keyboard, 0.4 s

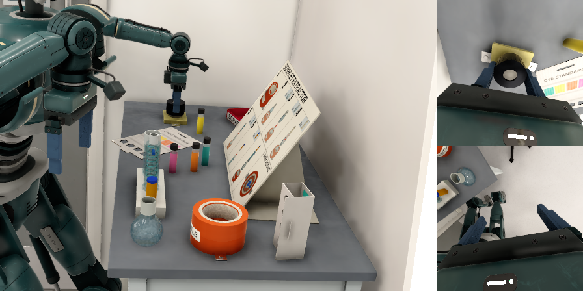R -214 431 926, -1 100 0, -19 -1 -98, 110. L -77 639 1814, 0 100 0, 11 0 -99, 59. Base. Camera 1539, 4 39 92, 99 -10 0

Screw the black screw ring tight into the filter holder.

L> e29 x9
